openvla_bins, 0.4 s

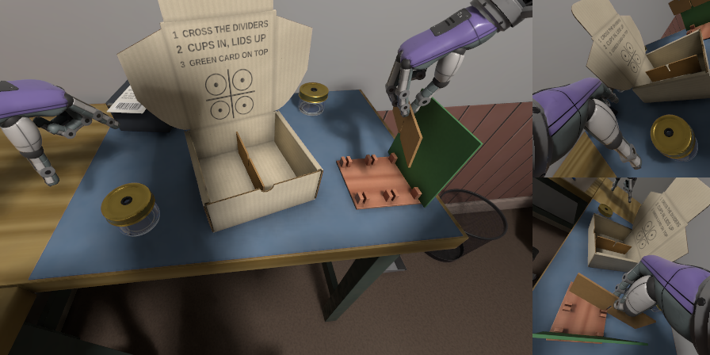R 242 -121 409, 9 65 75, -98 -9 19, 0, tips 14 39 124, 24 51 125, 5 52 125, -10 41 57. L -277 -44 365, 4 49 87, -50 76 -41, 72, tips 15 12 123, 16 -105 124, 6 -43 75, -10 -40 66. Base. Camera 395, 0 -67 -75

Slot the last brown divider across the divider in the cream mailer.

70 128 124 132 161 177 0 128 128 128 128 128 128 128 128 128 128 128 128 128 128 128 128 128 128 190 128 128 128 128 128 128 128 128 128 128 128 128 128 128 128
